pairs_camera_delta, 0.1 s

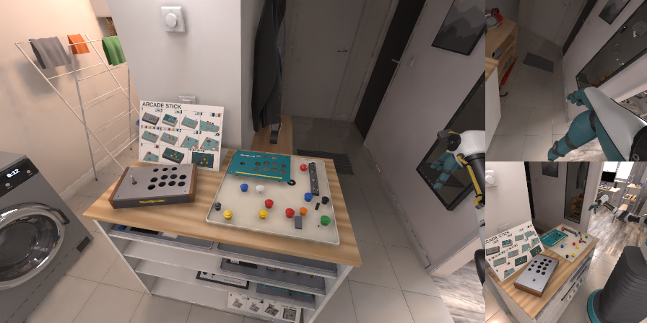R 641 46 654, -6 74 67, 57 -52 63, 96, tips 15 -12 123, 21 106 124, 4 106 125, -13 107 122, -28 104 102. Base. Head -11 36. Camera 619, 0 -79 -61

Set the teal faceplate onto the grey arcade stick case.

position x=-18 y=+31 z=+42 rotation rx=-2.1 ry=+3.7 rz=+1.0
